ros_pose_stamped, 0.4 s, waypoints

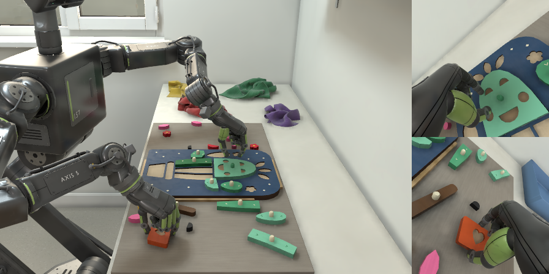R 393 -240 830, 0 0 -100, 99 10 0, 30, tips 15 15 125, 15 76 125, 7 44 72, -10 40 65, -21 39 58. L 520 111 873, 1 0 -100, -98 -20 -1, 13, tips 15 -27 124, 15 -67 125, 6 -43 68, -10 -41 62, -22 -40 56. Base. Camera 646 -957 1433, -18 89 -43, 98 20 1
right_pose: {position: {x: 0.3933, y: -0.2400, z: 0.8301}, orientation: {x: 0.669, y: 0.743, z: -0.001, w: 0.001}}
right_gripper: {position: 0.0296}
right_thumb: {thumb_x: 0.0153, thumb_y: 0.0155, thumb_z: 0.1246}
right_index: {index_x: 0.0151, index_y: 0.0762, index_z: 0.1254}
right_middle: {middle_x: 0.0067, middle_y: 0.0440, middle_z: 0.0725}
right_ring: {ring_x: -0.0100, ring_y: 0.0404, ring_z: 0.0646}
right_little: {little_x: -0.0214, little_y: 0.0394, little_z: 0.0580}
left_pose: {position: {x: 0.5195, y: 0.1114, z: 0.8727}, orientation: {x: -0.774, y: 0.634, z: -0.007, w: 0.003}}
left_gripper: {position: 0.0134}
left_thumb: {thumb_x: 0.0153, thumb_y: -0.0268, thumb_z: 0.1243}
left_index: {index_x: 0.0152, index_y: -0.0669, index_z: 0.1255}
left_middle: {middle_x: 0.0064, middle_y: -0.0434, middle_z: 0.0683}
left_ring: {ring_x: -0.0096, ring_y: -0.0405, ring_z: 0.0619}
left_little: {little_x: -0.0217, little_y: -0.0396, little_z: 0.0560}
base: {forward: 0.0000, left: 0.0000, turn_left: 0.000}

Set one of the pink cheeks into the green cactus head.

right_pose: {position: {x: 0.3956, y: -0.2177, z: 0.8673}, orientation: {x: 0.668, y: 0.744, z: -0.001, w: 0.002}}
right_gripper: {position: 0.0140}
right_thumb: {thumb_x: 0.0153, thumb_y: 0.0316, thumb_z: 0.1215}
right_index: {index_x: 0.0161, index_y: 0.0599, index_z: 0.1224}
right_middle: {middle_x: 0.0067, middle_y: 0.0440, middle_z: 0.0675}
right_ring: {ring_x: -0.0100, ring_y: 0.0403, ring_z: 0.0605}
right_little: {little_x: -0.0206, little_y: 0.0399, little_z: 0.0545}
left_pose: {position: {x: 0.5082, y: 0.2132, z: 0.8717}, orientation: {x: -0.656, y: 0.754, z: -0.002, w: 0.001}}
left_gripper: {position: 0.0138}
left_thumb: {thumb_x: 0.0154, thumb_y: -0.0264, thumb_z: 0.1243}
left_index: {index_x: 0.0150, index_y: -0.0673, index_z: 0.1255}
left_middle: {middle_x: 0.0064, middle_y: -0.0434, middle_z: 0.0716}
left_ring: {ring_x: -0.0096, ring_y: -0.0404, ring_z: 0.0656}
left_little: {little_x: -0.0217, little_y: -0.0394, little_z: 0.0588}
base: {forward: 0.0000, left: -0.0001, turn_left: 0.000}
